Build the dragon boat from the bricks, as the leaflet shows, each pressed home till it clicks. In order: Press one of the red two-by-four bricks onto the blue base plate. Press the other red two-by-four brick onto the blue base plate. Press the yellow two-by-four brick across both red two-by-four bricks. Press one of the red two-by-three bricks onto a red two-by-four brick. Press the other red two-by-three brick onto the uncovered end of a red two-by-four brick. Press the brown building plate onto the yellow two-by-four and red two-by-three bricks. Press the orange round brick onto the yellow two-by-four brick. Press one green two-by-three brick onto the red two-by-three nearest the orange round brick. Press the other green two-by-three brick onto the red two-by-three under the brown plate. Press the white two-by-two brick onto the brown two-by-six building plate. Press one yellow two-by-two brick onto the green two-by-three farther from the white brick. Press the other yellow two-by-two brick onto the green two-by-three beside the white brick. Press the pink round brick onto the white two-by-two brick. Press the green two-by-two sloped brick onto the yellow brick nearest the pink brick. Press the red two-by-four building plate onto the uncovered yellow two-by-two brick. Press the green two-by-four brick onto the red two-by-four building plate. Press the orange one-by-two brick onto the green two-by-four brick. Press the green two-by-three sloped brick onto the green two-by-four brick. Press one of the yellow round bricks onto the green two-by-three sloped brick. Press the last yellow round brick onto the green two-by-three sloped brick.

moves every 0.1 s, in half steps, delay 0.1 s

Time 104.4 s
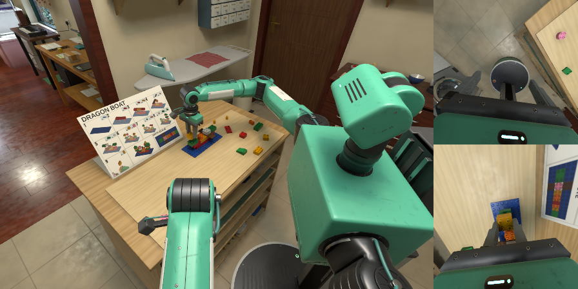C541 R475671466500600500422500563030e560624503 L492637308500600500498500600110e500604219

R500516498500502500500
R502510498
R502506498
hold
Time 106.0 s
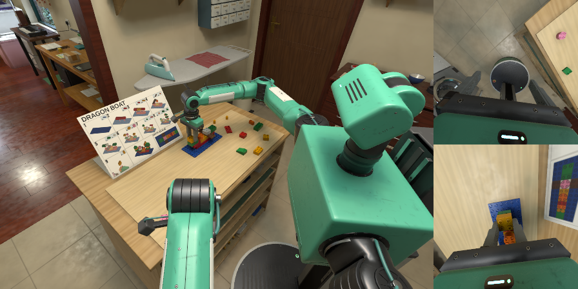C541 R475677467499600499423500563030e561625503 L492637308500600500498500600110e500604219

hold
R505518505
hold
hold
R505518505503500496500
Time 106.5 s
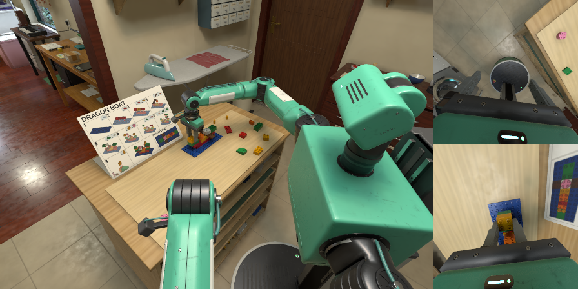C541 R475677467499600499423500563030e561625503 L492638308500600500498500600110e500604219

R507520505
hold
R507520507
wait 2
R505510503e496494499
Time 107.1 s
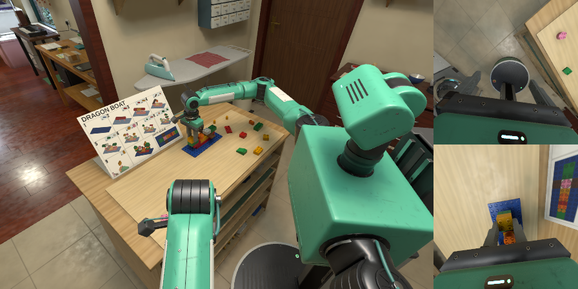C541 R475677467500600500422500563030e561625503 L492638308500600500498500600110e500604219

R504500501
R502498498
R502498498502500498514
hold
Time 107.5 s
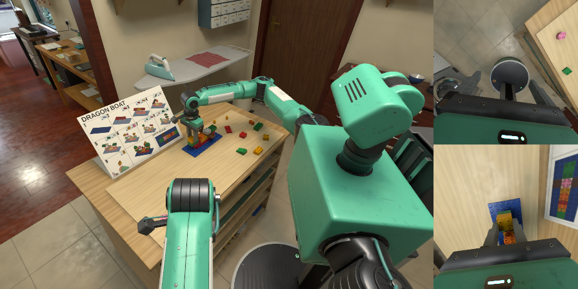C541 R475677468500600500423500563030e561624503 L492638308500600500499500600110e500604219

R502498498500500500500
hold
R502494498
R500474498
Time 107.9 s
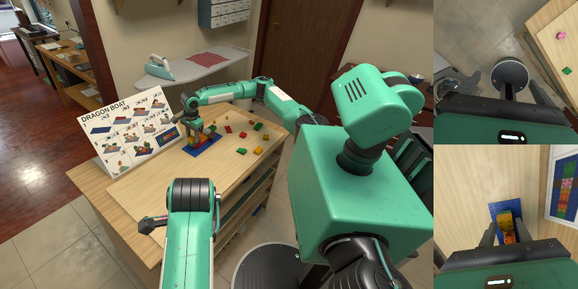C541 R475677468501600501423500563044e561624503 L492637308500600500498500600110e500604219

R504454499500500502505
R526446503500496502500
R553450510500490500500
R578474519500488500500
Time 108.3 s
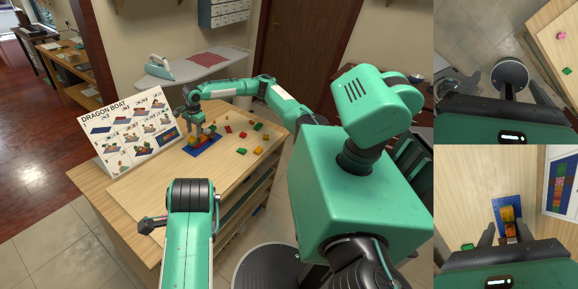C541 R479668468500600501421499561049e563622504 L492637308500600500498500600110e500604219

R595504523498486500500
R601516524498484500500
R601514524500484500500
R601514524500484500500
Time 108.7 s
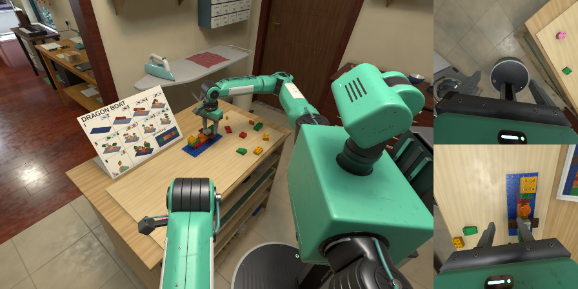C541 R499669474499600500415499552049e583620507 L492637308500600500498500600110e500604219

R601516524500486498500
R601516524500486498500e607482484
R601514524500484500500e611484475
R601514524500484500500e608486468
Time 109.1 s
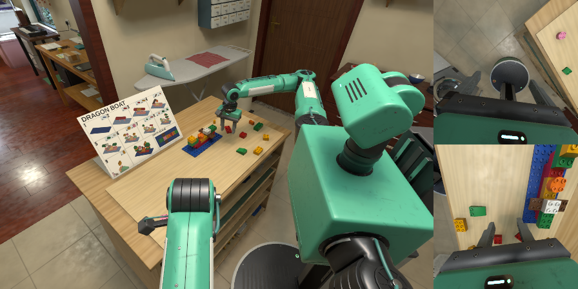C541 R522673479500600500409499541049e608616505 L492637308500600500498500600110e500604219

R601516524500484498500
R601516524500484500500
R603516524500486500500
R601514524500486500500e596482437
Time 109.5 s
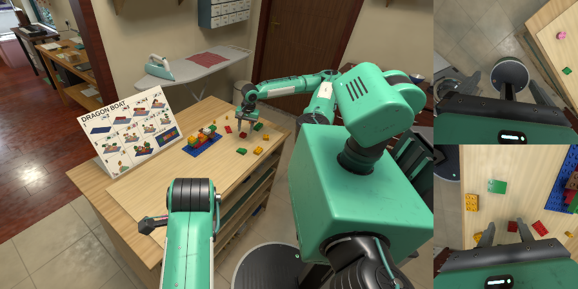C541 R544677485499600500405499530049e633611495 L492638308500600500498500600110e500604219

R599514524500484500500e593488433
R599516524500484500500e583486429
R593520523500486498500e570486434
R566530515500490498500e545496456
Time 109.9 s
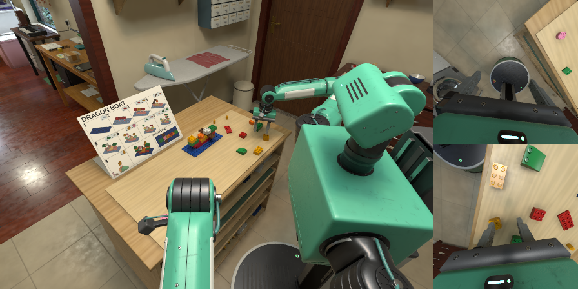C541 R566681491499600500402499518049e655607480 L492637308500600500498500600110e500604219

R533534509500494500500
R514524503
R506510501
hold
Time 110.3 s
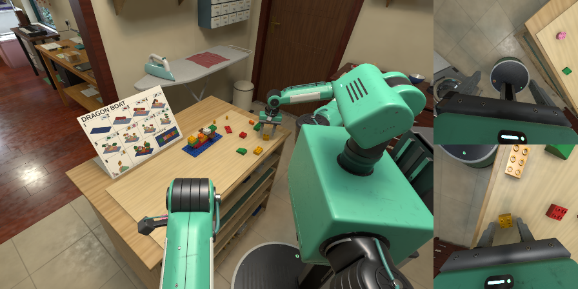C541 R573687493500600500401500514049e661607474 L492637308500600500498500600110e500604219

hold
hold
R500498498
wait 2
R502506500
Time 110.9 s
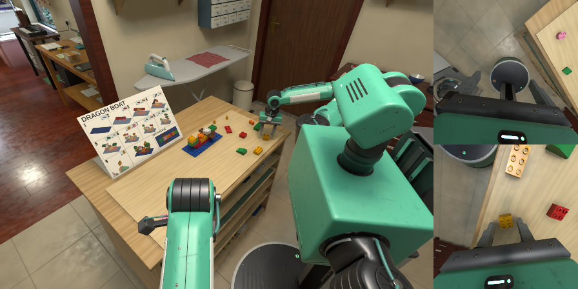C541 R573687493500600500401500515049e661607474 L492637308500600500498500600110e500604219

R502516500
R500522498
R500524498
R500518498500498500500
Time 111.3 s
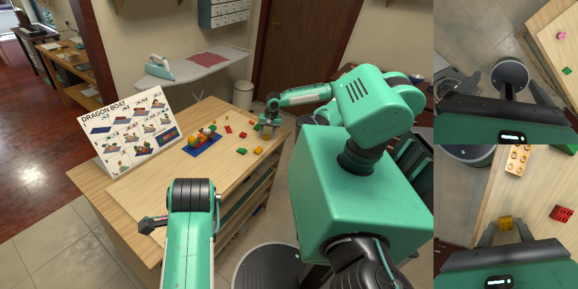C541 R573691493500600500401500515049e660607475 L492637308500600500498500600110e500604219

R502508498
R502502500
hold
hold
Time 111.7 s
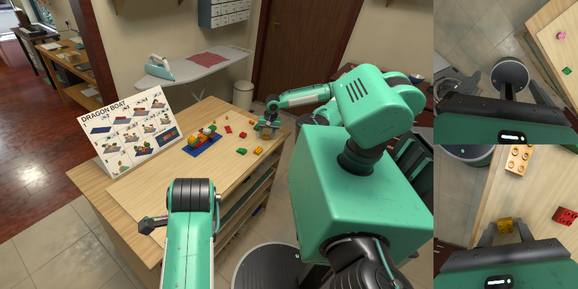C541 R573693493500600500401500514049e659607476 L492637308500600500498500600110e500604219

R502498498500500500471
hold
hold
hold
hold
